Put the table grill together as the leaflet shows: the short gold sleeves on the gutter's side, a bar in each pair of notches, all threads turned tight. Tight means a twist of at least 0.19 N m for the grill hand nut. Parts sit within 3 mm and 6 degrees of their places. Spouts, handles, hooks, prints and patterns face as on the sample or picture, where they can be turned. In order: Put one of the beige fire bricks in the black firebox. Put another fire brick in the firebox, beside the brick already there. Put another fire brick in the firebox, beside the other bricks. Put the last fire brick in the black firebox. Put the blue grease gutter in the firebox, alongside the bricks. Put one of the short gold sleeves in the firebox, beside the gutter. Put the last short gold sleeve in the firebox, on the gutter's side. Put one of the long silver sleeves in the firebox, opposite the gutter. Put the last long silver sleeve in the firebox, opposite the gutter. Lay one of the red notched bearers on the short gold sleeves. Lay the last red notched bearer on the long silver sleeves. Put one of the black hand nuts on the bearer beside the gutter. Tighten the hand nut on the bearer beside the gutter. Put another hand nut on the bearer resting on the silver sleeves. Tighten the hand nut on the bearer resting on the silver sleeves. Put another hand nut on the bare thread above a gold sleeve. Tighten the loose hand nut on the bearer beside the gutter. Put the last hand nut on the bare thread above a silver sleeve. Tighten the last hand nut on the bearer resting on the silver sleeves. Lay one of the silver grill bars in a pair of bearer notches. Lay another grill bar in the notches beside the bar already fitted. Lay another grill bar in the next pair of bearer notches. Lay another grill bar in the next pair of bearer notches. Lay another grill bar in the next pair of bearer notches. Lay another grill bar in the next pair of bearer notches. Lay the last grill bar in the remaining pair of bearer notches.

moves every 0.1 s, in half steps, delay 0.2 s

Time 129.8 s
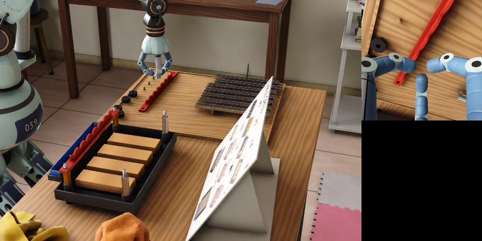C529 R479684658500600499595500468016t500483632i514508632m486508632e417562638

R504520511
hold
hold
hold
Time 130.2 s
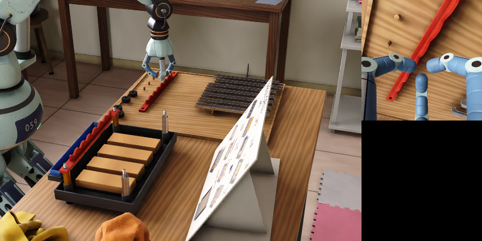C529 R481689665500600500595500468016t500483632i514508632m486508632e422567643

R501518498
R501534498
R502542501500502500500
R500538500
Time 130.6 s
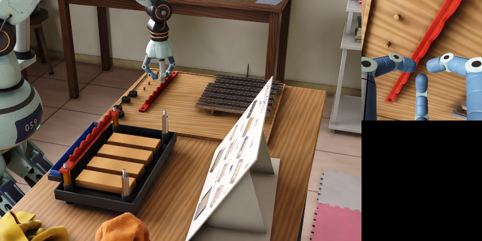C529 R481691665500600500595500468016t500483632i514508632m486508632e422568643

R500532500
R500524500
R500514500
hold
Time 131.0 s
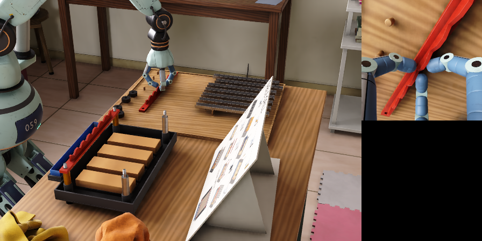C529 R482699665500600500594500467016t500483632i514508632m486508632e426572644

Rt500501501m499501501
hold
Rt500504501i496498501m504498501
R500504500t500504501
Rt500504500
Ri496498500m504498500
